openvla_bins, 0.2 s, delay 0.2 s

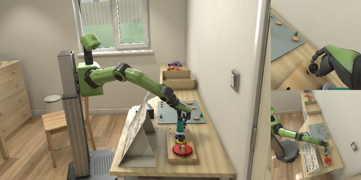R 288 188 1381, 7 93 35, 99 -11 9, 8, tips -1 32 125, 31 64 125, 6 45 69, -11 41 61. Base. Camera 737, -6 -94 -32

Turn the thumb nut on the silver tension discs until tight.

128 128 128 128 128 128 1 132 129 128 127 126 128 128 128 128 128 128 128 128 128 128
